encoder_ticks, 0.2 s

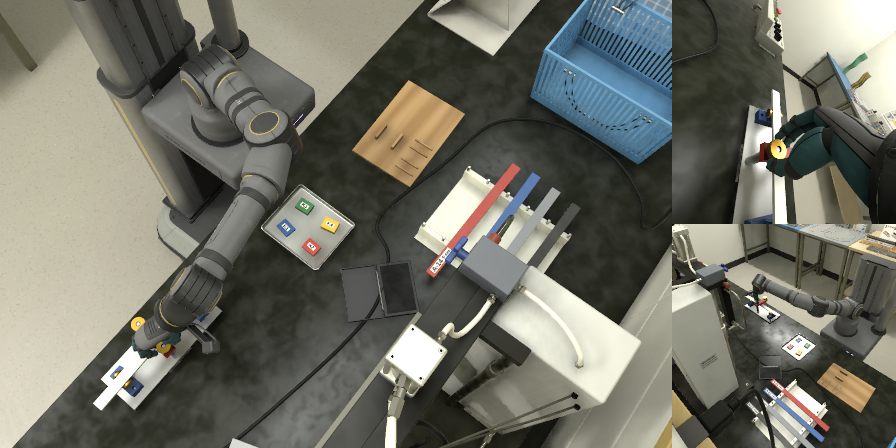R joints 9 67 -89 67 43 72 48, 342 -461 58, 1 1 -100, -55 -84 -1, 24, tips 11 20 104, 20 58 105, 5 56 105. Torso joints 518. Base. Camera 726 -457 1222, -22 29 -93, 79 61 0
2156,2815,1039,2813,2532,2865,2594,24,11,20,104,20,58,105,5,56,105,518,0,0,2048

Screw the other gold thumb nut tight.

2096,2641,1140,3015,2590,2598,2120,24,12,21,104,20,59,105,5,56,104,518,0,0,2048
